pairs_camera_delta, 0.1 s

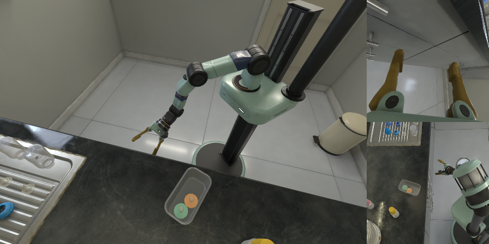R -180 114 786, -66 75 2, -74 -65 -18, 100. Camera 730, 4 -63 -77

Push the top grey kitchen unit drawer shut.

done
